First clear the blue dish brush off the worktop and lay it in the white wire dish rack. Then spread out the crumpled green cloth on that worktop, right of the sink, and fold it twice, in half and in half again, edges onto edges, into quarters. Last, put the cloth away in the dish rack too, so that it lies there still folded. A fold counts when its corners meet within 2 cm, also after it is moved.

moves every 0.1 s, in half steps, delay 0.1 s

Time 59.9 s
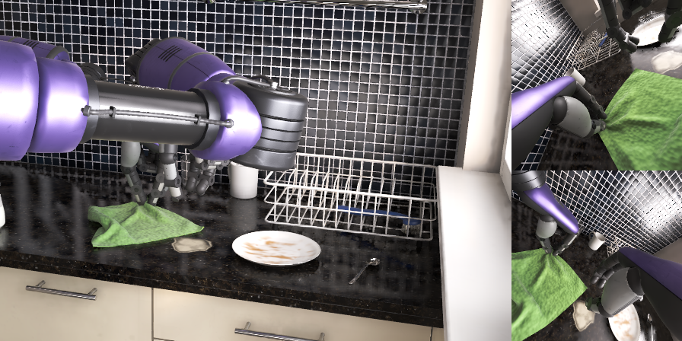C516 R465618642500600500554500584045t526547718i542617720m511617719r483570615l463568605e503549503 L435642696500600500405501470000t527434718i542410720m511408719r483430607l463430596e281541701

Lr500499495l500499496
Lr499499495l500499496
Lr499499495l500499496
Lr499498496l500499497
Ll500498498
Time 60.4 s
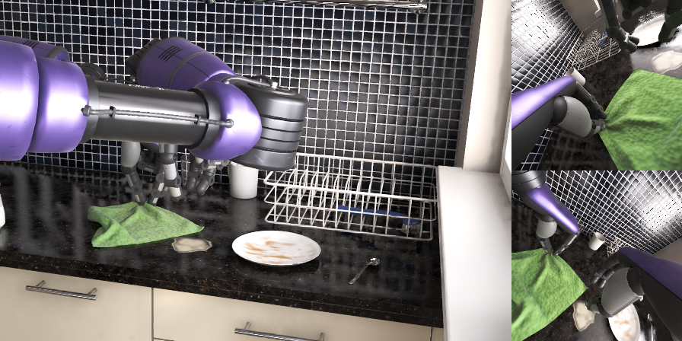C516 R465618642500600500554500584045t526547718i542617720m511617719r483570615l463568605e503549503 L435642696500600500405501470000t527434718i542410720m511408719r483428600l462428590e281541701

Lr500497498
Ll500499499
Lr499497499
L496498500
R498498501 L489488506
R497498504 L480478513
R492498511 L468476521
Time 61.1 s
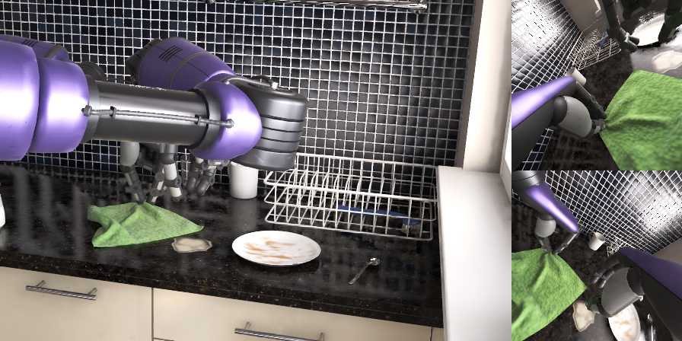C516 R466618643500600500554500584045t526547718i542617720m511617719r483570615l463568605e503549504 L433640697500600501405501470000t527434718i542410720m511408719r482425598l461426589e278540700

R490496519 L459484526
R491498525 L457494529
R493498526e483488524 L457498529
R492498524e485480524 L458498528
R491496523e485480524 L458496527
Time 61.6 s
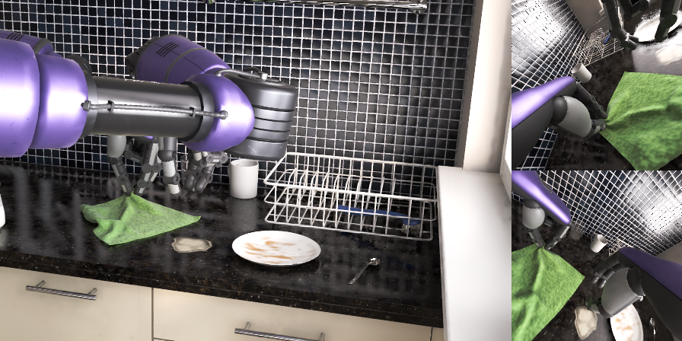C516 R464618649500600499554501584045t526547718i542617720m511617719r483570615l463568605e499545510 L422638705501600500405501470000t527434718i542410720m511408719r482425598l461426589e267537697

R491496518 L463496524
R492498515 L471496518
R497498508 L484498508
R498498501 L495498503
hold
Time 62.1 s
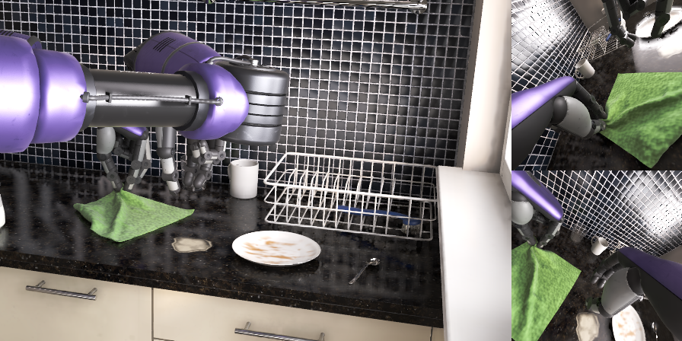C516 R463618653500600500554500584045t526547718i542617720m511617719r483570615l463568605e497542512 L416638709501600500405501470000t527434718i542410720m511408719r482425598l461426589e262535695

hold
R494510514500496500500 L497498499501500502500
R488520533500490500500
R482532552500486500500 L497500499
R481536562502484499500
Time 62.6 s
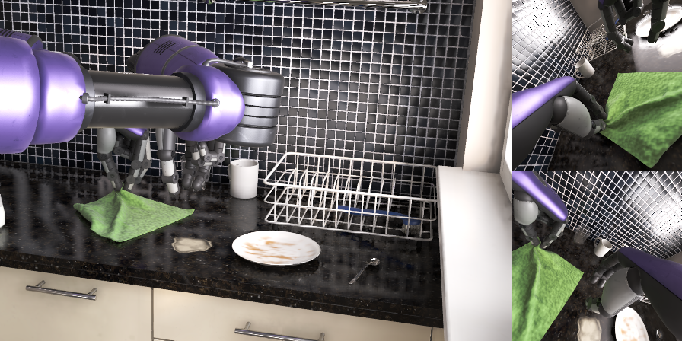C516 R461622660499600499548502588045t526547718i542617720m511617719r483570615l463568605e493544517 L416638709500600501405500470000t527434718i542410720m511408719r482425598l461426589e262535695

R479538567504482498500
R479536567505482497500
R480536565508482498500
R481536559510484497500
R488532542510490497500
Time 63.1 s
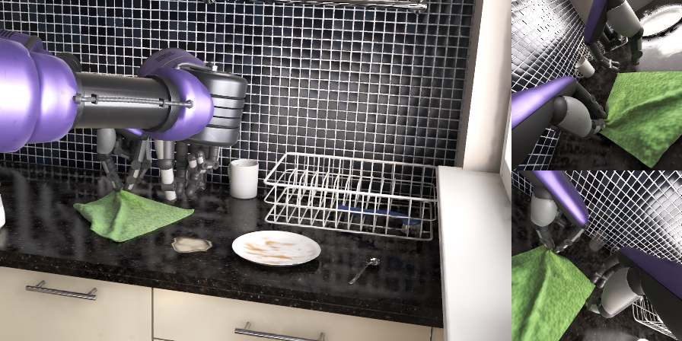C516 R456633677499600495531505595045t526547718i542617720m511617719r483570615l463568605e478548529 L416638709500600501405500470000t527434718i542410720m511408719r482425598l461426589e262535695

R493526526510494497500
R498524513
R496526505e487540500
R497526499e490536498
R496524497
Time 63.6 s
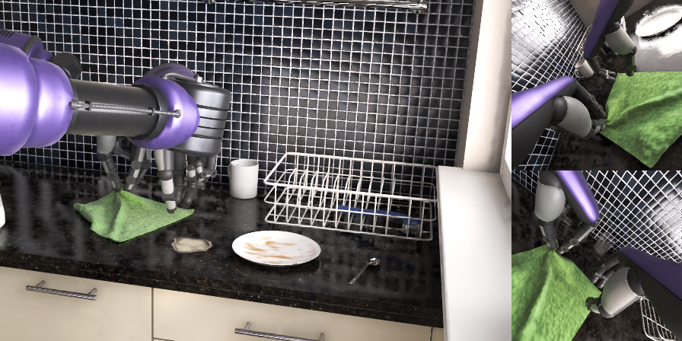C516 R455641682500600498528501596045t526547718i542617720m511617719r483570615l463568605e474554531 L416638709500600500405500470000t527434718i542410720m511408719r482425598l461426589e262535695

R498512496
hold
R496502497
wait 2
R496504497
hold
R498504496t501500500
